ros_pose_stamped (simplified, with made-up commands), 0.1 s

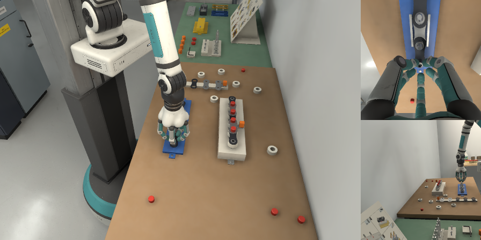R 434 -108 912, 1 0 -100, 87 -49 1, 24, tips 0 -20 147, 19 -7 146, 12 16 147, -12 16 146, -19 -7 147. Base. Camera 805 -648 1620, -39 61 -69, 85 53 0
pose: {position: {x: 0.4339, y: -0.1077, z: 0.9121}, orientation: {x: 0.863, y: 0.505, z: 0.002, w: 0.004}}
gripper: {position: 0.0239}
thumb: {thumb_x: 0.0000, thumb_y: -0.0202, thumb_z: 0.1468}
index: {index_x: 0.0187, index_y: -0.0065, index_z: 0.1465}
middle: {middle_x: 0.0120, middle_y: 0.0157, middle_z: 0.1468}
ring: {ring_x: -0.0117, ring_y: 0.0162, ring_z: 0.1464}
little: {little_x: -0.0192, little_y: -0.0066, little_z: 0.1466}
base: {forward: 0.0000, left: 0.0000, turn_left: 0.000}

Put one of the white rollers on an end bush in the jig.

pose: {position: {x: 0.4570, y: -0.0955, z: 0.9332}, orientation: {x: 0.863, y: 0.505, z: 0.001, w: 0.003}}
gripper: {position: 0.0417}
thumb: {thumb_x: 0.0000, thumb_y: -0.0299, thumb_z: 0.1468}
index: {index_x: 0.0283, index_y: -0.0096, index_z: 0.1464}
middle: {middle_x: 0.0176, middle_y: 0.0243, middle_z: 0.1467}
ring: {ring_x: -0.0177, ring_y: 0.0238, ring_z: 0.1463}
little: {little_x: -0.0288, little_y: -0.0091, little_z: 0.1465}
